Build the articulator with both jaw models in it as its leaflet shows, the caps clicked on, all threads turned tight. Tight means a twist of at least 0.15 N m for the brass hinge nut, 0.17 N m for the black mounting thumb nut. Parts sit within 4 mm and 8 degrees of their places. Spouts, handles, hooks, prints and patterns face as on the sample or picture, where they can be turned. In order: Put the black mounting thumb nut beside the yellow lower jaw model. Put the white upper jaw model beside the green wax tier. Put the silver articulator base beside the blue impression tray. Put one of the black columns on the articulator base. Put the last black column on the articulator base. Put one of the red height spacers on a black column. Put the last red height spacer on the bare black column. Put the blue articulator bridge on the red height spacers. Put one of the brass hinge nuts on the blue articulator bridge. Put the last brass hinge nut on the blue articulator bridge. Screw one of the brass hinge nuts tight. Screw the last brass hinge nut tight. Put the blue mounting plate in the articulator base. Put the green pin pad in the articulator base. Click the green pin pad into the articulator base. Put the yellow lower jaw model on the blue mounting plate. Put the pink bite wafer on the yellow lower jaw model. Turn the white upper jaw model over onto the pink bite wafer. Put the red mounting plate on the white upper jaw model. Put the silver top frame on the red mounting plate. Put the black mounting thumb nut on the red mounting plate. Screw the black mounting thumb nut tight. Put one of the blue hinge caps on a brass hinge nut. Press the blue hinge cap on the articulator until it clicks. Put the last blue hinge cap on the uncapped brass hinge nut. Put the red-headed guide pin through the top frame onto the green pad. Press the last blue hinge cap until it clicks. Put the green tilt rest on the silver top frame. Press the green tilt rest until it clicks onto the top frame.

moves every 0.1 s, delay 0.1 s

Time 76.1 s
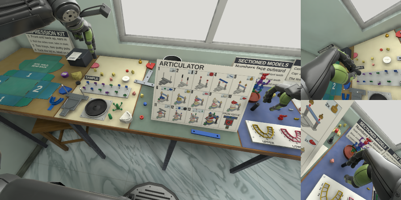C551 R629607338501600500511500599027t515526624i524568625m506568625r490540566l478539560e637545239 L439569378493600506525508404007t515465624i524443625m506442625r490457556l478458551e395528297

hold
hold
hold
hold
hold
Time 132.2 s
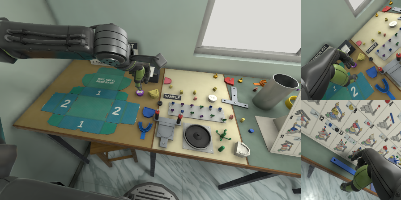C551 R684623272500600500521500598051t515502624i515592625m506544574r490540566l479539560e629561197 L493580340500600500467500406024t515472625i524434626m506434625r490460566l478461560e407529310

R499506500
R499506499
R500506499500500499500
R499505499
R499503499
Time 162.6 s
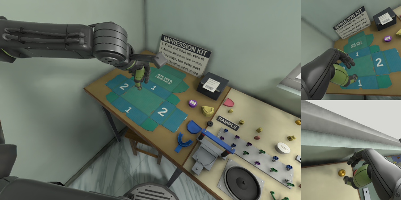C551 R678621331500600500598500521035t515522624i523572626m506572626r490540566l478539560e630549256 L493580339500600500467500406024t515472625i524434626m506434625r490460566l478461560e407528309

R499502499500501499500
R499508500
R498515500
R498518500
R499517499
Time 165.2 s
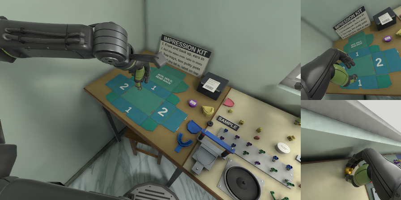C551 R678632331501600500598499520017t514529624i524561626m506561625r490540561l479539555e629554259 L493580339500600500467500406024t515472625i524434626m506434625r490460566l478461560e407528309

R499487499e501493500 L489504510500501500500t500505500i500495500m500495500
R498477500e502489497 L480508518500503500500
R496469499501498500500r500501498l500501499e505488492 L471511525500504500500
R489468500501494500500e507486486 L466513530500504499500
R481471500500490500500 L466514532500504499500
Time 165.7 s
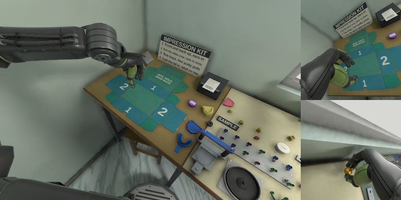C551 R677624331501600500598499521017t515529624i524561626m506561625r490541558l479539553e630550256 L485584347499600500463500407033t515477625i524429626m506429625r490460566l478461560e400532305

R475475500500486500500r499501499l500501499 L466515533500504500500
R471477501500483500500 L466514533501504500500
R468479502500481500500 L466514534501504500500
R467479502500481500500 L465514534501504500500e495507496
R467479501500481501500 L465514533500504500500e497507498
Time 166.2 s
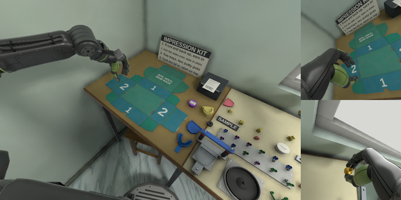C551 R663611332501600501588499547017t515529624i524561626m506561625r490542556l478541551e634545245 L466592366500600500456500410034t514477625i524429626m506429625r490460566l478461560e392540299

R467479501500481501500 L466513533500504500500e501507502
R468479501500481500500 L467514532501504500500
R468479502500481500500 L469515529501503500500
R468479501500481501500 L476516522501503500500
R468478501500481501500 L484516515
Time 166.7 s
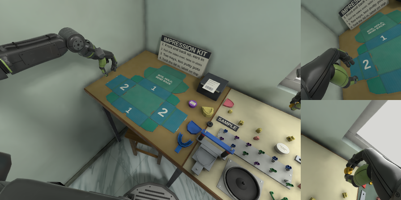C551 R646601333501600501566499575017t515529624i524561626m506561625r490542556l478541551e635543238 L447602383500600499450499413034t514477625i524429626m506429625r490460566l478461560e392545300

R468479501500481501500 L492513507
R468479501500481501500 L497508501
R468479501500481500500 L500503499
R468479501500481500500
R468479502500481501500
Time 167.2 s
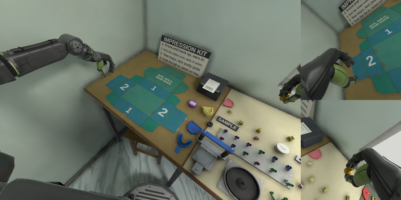C551 R628590334500600501535499594017t515529624i524561626m506561625r490542556l478541551e635542235 L443608387499600500449500414034t514477625i524429626m506429625r490460566l478461560e394548301

R468479502500481501500
R467479501500481500500
R468479501500482500500e498491508
R468478501500481501500e497490511
R469479501500481501500e497491511
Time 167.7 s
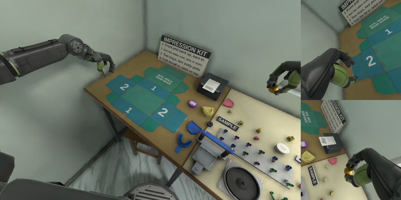C551 R609578335499600501496499600017t515529624i524561626m506561625r490542556l478541551e634538239 L443608387499600500449500414034t514477625i524429626m506429625r490460566l478461560e394548301

R468479501500481500500e496491514
R468479501500482500500e495490516 Le501497501
R468479501500482501500
R469479502500481501500
R469480501500481500500
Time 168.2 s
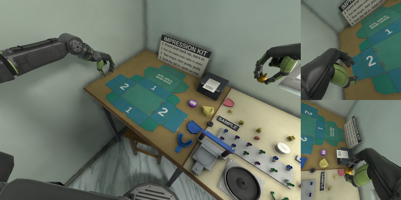C551 R593567336499600500464499593017t515529624i524561626m506561625r490542556l478541551e633533246 L443607387499600500449500414034t514477625i524429626m506429625r490460566l478461560e394547301

R468479501500481500500
R468479501500481500500
R469480501500482500500
R470480501500482501500e488488521
R472481501500483501500
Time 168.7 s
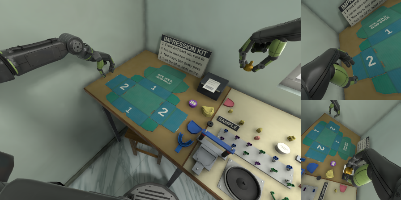C551 R576557337500600500433500575017t515529624i524561626m506561625r490542556l478541551e628529257 L443607387499600500449500414034t514477625i524429626m506429625r490460566l478461560e394547301

R478486500500487500500
R486491499500492500500
R494495499
hold
R501499498
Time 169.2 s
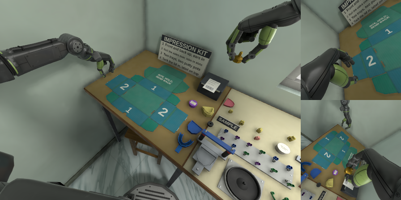C551 R566551338499600499419500559017t515529624i524561626m506561625r490542556l478541551e623525264 L443608387499600500449500414034t514477625i524429626m506429625r490460566l478461560e394547301

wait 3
R501499499
hold
hold
R501500498
hold
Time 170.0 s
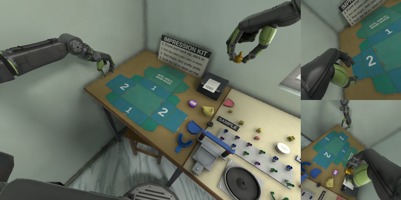C551 R566551338499600499420500560017t515529624i524561626m506561625r490542556l478541551e623525264 L443608387499600500449500414034t514477625i524429626m506429625r490460566l478461560e394547301

R500499499
B499497496
B497490484
L502498498 B493479467
B489469451
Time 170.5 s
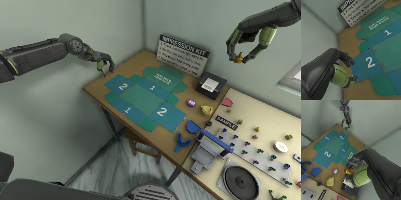C551 R567551338500600499420500560017t515529624i524561626m506561625r490542556l478541551e625525263 L443608387500600500449500414034t514477625i524429626m506429625r490460566l478461560e395547300

B486462441
B485459435
B485459436
B486463441
B489469451
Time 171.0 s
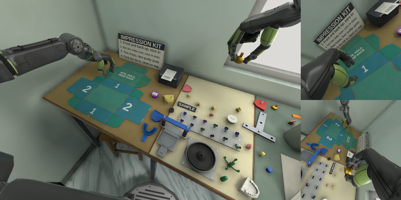C551 R566551338498600500420499560017t515529624i524561626m506561625r490542556l478541551e624525260 L443607387499600500449500414034t514477625i524429626m506429625r490460566l478461560e396547302

B493478464
B496489481
B499494490
B501489483
B501478466
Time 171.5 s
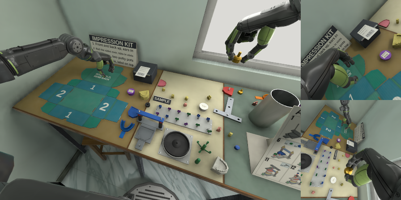C551 R566551338499600500420499560017t515529624i524561626m506561625r490542556l478541551e622525265 L442608388499600500449500414034t515477625i524429626m506429625r490460566l478461560e393547302

B500466450
B500458440
L509495496500501501500 B500455434
L501498497 B500456436
B500461442
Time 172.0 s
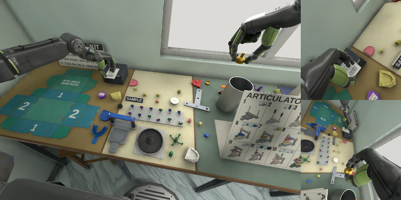C551 R567551337498600499420499560017t515529624i524561626m506561625r490542556l478541551e625525260 L444607387499600500448499415034t515477625i524429626m506429625r490460566l478461560e397547303

R491497498500499499500 B500469453
B500479467
B500490485
B502494490
B506488480
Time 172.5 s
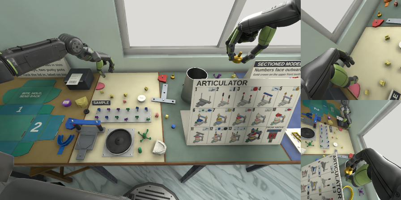C551 R566551338499600499419499559017t515529624i524561626m506561625r490542556l478541551e622525264 L442607387499600500448499414034t515477625i524429626m506429625r490460566l478461560e393547302

B510476462
B513466448
B515459439
B515457435
B514459438
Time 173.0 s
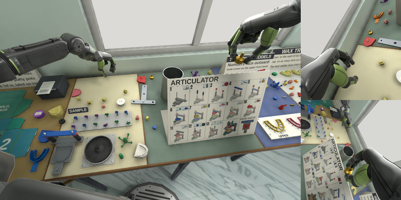C551 R568551338499600499419500559017t515529624i524561626m506561625r490542556l478541551e625526263 L445608387500600500448500415034t515477625i524429626m506429625r490460566l478461560e396547301

B513465445
B510473458
B506483473
hold
hold
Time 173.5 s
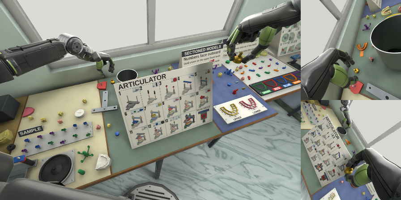C551 R566551337499600499419499559017t515529624i524561626m506561625r490542556l478541551e621525263 L442607387499600500448499415034t515477625i524429626m506429625r490460566l478461560e392547300

hold
hold
hold
hold
hold
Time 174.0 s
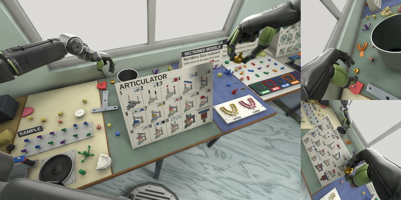C551 R567551338499600499419500559017t515529624i524561626m506561625r490542556l478541551e624525264 L443608387500600500448500415034t515477625i524429626m506429625r490460566l478461560e395547301

hold
hold
hold
L499503504
L498508510500501500500
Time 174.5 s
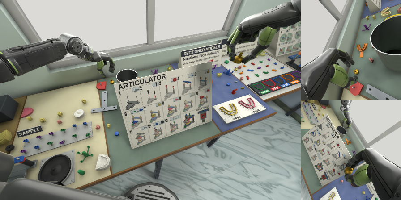C551 R566551338499600499419500559017t515529624i524561626m506561625r490542556l478541551e623525264 L443608387500600500448500415034t515477625i524429626m506429625r490460566l478461560e395547302

L496515517500503500500
L494521523500503500500
L495524520501502500500
L496522514
L497515506501501500500
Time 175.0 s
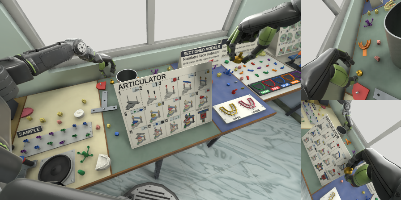C551 R566551338499600499419500559017t515529624i524561626m506561625r490542556l478541551e623525264 L440619397500600500445499417034t515477625i524429626m506429625r490460566l478461560e403555308

L499508501
L500502499
hold
hold
hold
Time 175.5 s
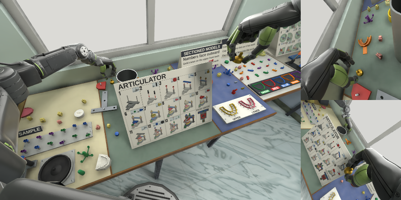C551 R566551338499600499419500559017t515529624i524561626m506561625r490542556l478541551e623525264 L440623398500600500444500417034t515477625i524429626m506429625r490460566l478461560e404557309

L501503499500500501500
L501508498
L501515498
L501518499
L501517499
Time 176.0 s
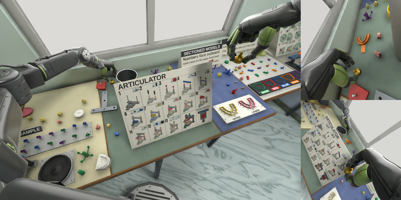C551 R566551338499600499419500559017t515529624i524561626m506561625r490542556l478541551e623525264 L440628398499600500444499417034t515477625i524429626m506429625r490460566l478461560e405559309

L500513499
L500509498
L500504499
hold
hold
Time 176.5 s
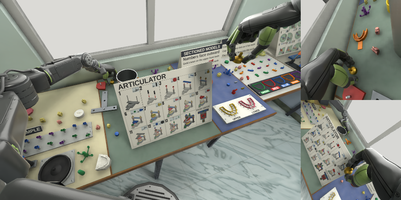C551 R566551338499600499419500559017t515529624i524561626m506561625r490542556l478541551e623525264 L440634398499600500444499417034t515477625i524429626m506429625r490460566l478461560e407563309

Lt500492500i500506500m500505500
hold
Lt500492500i500506500
Lt500494500i500506500m500505500
Lt500494499i500506500m500505500
Lt500499499i500501499
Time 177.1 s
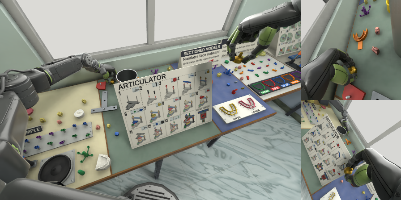C551 R566551338499600499419500559017t515529624i524561626m506561625r490542556l478541551e623525264 L440634398499600500444499417020t515470625i524435626m506434625r490460566l478461560e407563309

Lt501494498i499502499m500501499
L500499498t501489497i499504499m500502499r500499498l501500498
Lt502485496i499506499m500503498r500500497
Lt501487496i499507498m500505498l501499497
Lm500506498r500500497
